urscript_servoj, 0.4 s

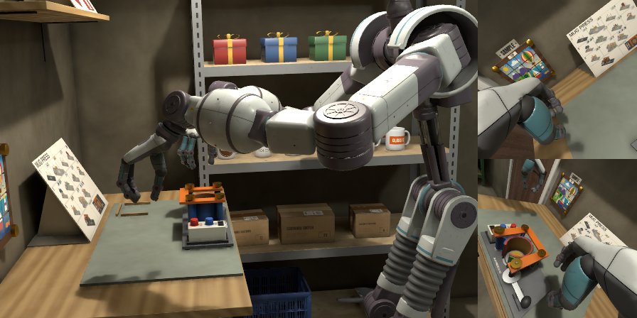R joints 37 46 -21 114 53 -77 4, 643 -261 199, 0 0 -100, 86 51 0, 60, tips 21 18 153, 33 98 155, 9 98 154. L joints 76 45 -68 96 47 -67 45, 796 192 218, 1 0 -100, -99 10 0, 28, tips 21 -34 153, 34 -82 155, 10 -82 155. Torso joints 546. Base. Camera 656 1652 623, -7 -97 -22, -100 8 -3
servoj([0.6403, 0.8002, -0.3621, 1.9894, 0.9315, -1.3394, 0.0617]) # right
rq_move(127) # right
set_thumb([0.021, 0.018, 0.153]) # right
set_index([0.033, 0.098, 0.155]) # right
set_middle([0.009, 0.098, 0.154]) # right
servoj([1.3330, 0.7796, -1.1885, 1.6753, 0.8146, -1.1753, 0.7880]) # left
rq_move(195) # left
set_thumb([0.021, -0.034, 0.153]) # left
set_index([0.034, -0.082, 0.155]) # left
set_middle([0.010, -0.082, 0.155]) # left
set_torso([0.546])
set_base([0.000, 0.000, 0.0000])

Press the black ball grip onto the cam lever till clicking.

halt
